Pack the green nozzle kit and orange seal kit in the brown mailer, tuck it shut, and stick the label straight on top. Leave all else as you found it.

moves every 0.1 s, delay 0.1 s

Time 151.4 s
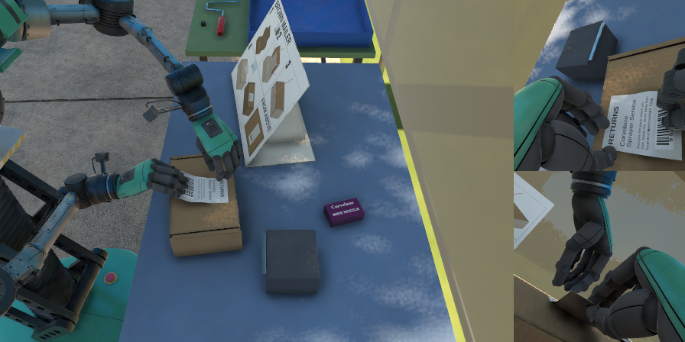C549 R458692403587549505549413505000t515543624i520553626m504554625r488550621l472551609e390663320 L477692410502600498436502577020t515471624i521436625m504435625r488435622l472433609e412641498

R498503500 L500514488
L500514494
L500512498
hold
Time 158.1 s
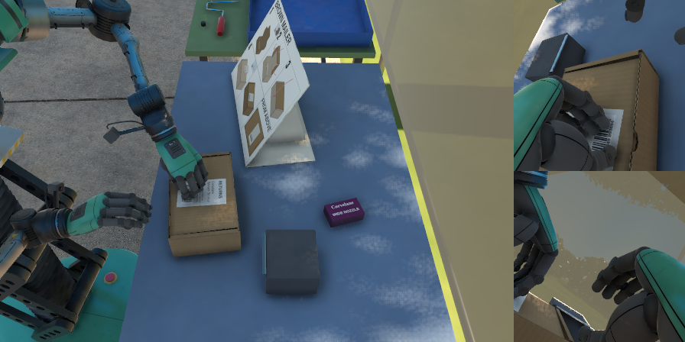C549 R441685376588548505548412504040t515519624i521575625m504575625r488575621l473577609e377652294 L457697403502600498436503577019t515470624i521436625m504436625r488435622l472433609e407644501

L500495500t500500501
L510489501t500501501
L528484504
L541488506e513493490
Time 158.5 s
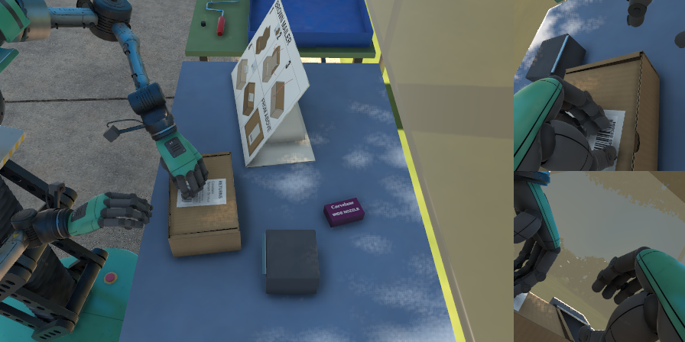C549 R441685376588548505548412504040t515519624i521575625m504575625r488575621l473577609e377652294 L460695403502600499436502577020t515471625i521436625m504435625r488435622l472433609e409643500

L546496506e514495487
L537505505
L521509503
L506511501
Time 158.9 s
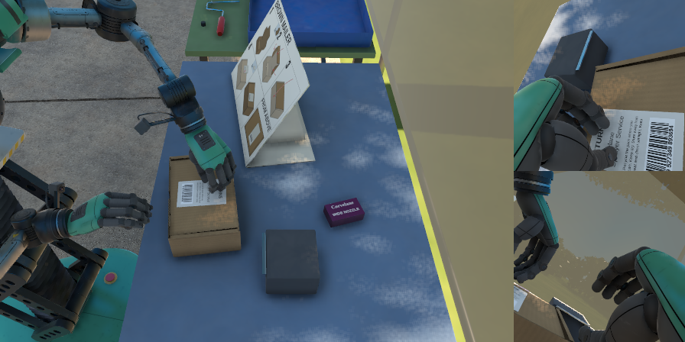C549 R442685376588548505548412504040t515519624i521575625m504575625r488575621l473577609e377652294 L476695405501600498436502577020t515471625i521436625m504435625r488435622l472433609e413642496

L500511501
L499509500
L500508500t500499499
L500508500
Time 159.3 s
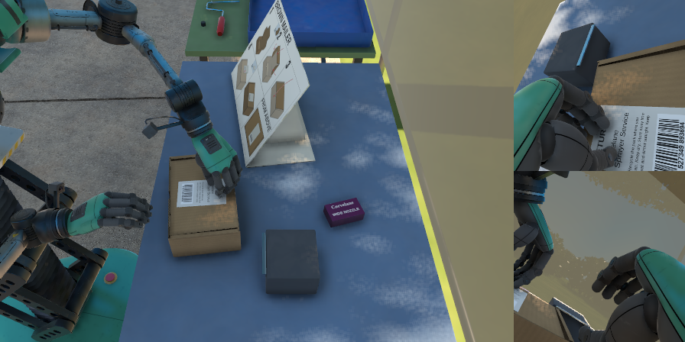C549 R441685376588548505548412504040t515519624i521575625m504575625r488575621l473577609e377652294 L476697406502600498436503577020t515471625i521436625m504435625r488435622l472433609e413643495

hold
L500501501
L499490502
L499479510t501506500i500493500m500493500r500493500l500494500
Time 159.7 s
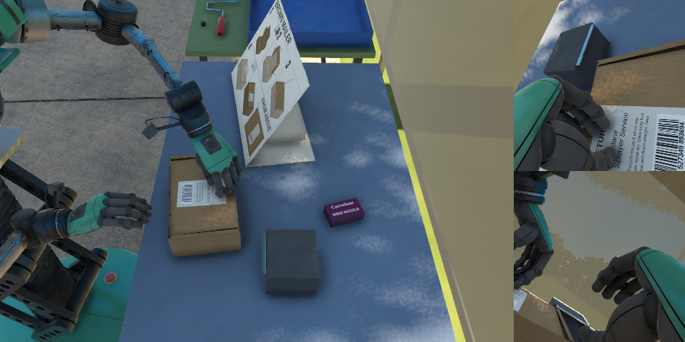C549 R441685376588548505548412504040t515519624i521575625m504575625r488575621l473577609e377652294 L476697406502600499436502577020t515471624i521436625m504435625r488435622l472433609e413643495

L497470524t500510500i500489500m500490499r500490500l500490500
L494470539m500491500
L493471548i500495500
L493473553
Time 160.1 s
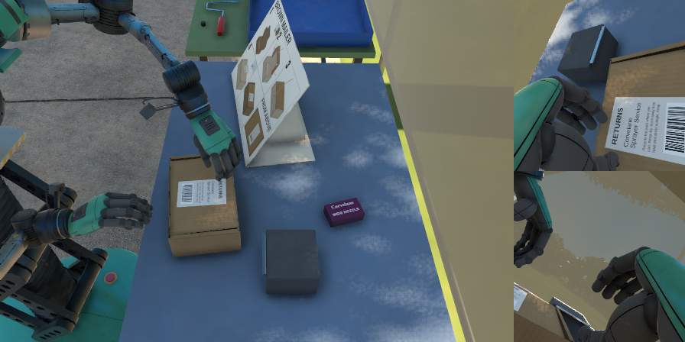C549 R441685376588548505548412504040t515519624i521575625m504575625r488575621l473577609e377652294 L474684419502600498436503577039t515480624i521426625m504426625r488426622l472423609e406636505

L493473553
L494476547
L495482536
L497489522
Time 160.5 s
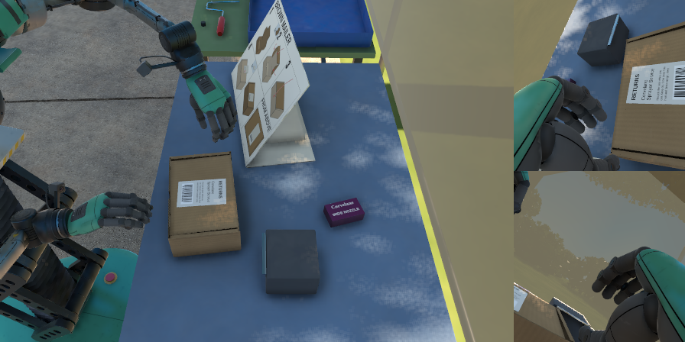C549 R441685376588548505548412504040t515519624i521575625m504575625r488575621l473577609e377652294 L472675436503600498436503577040t515481624i521426625m504425625r488425622l472423609e395628516

hold
L500499502
L500500500
hold
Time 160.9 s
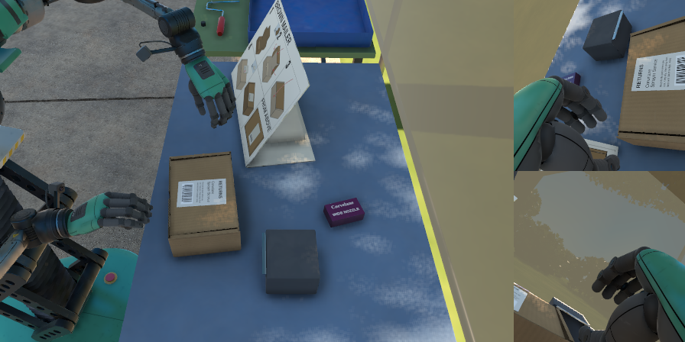C549 R441685376588548505548412504040t515519624i521575625m504575625r488575621l473577609e377652294 L472674440502600498436503577040t515481624i521426625m504425625r488425622l472423609e393627517

hold
hold
R499499500
hold
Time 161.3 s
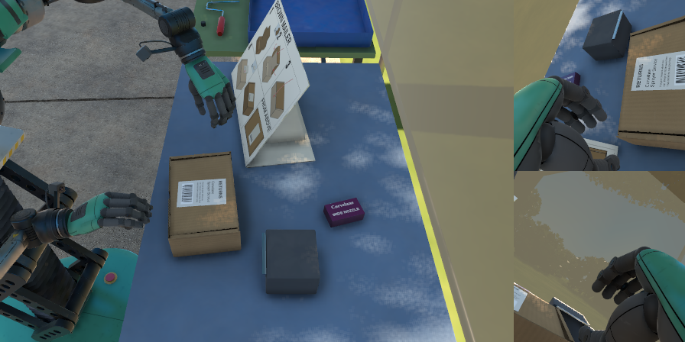C549 R441685376588548505548412504040t515519624i521575625m504575625r488575621l473577609e377652294 L472674440502600498436503577040t515481624i521426625m504425625r488425622l472423609e394627517

hold
R499500500
hold
